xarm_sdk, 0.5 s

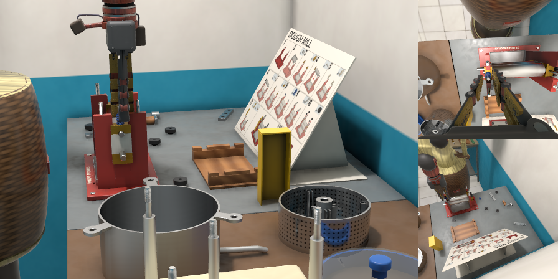R 349 -109 174, -1 1 -100, 11 99 0, 26. Camera 126 -1412 523, 28 91 -30, 95 -30 -1
arm.set_servo_cartesian([349.1, -108.5, 173.9, 179.7, -0.7, 173.6])
arm.set_gripper_position(167)

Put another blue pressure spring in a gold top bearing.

arm.set_servo_cartesian([349.1, -65.2, 241.0, 179.8, -0.5, 174.3])
arm.set_gripper_position(201)
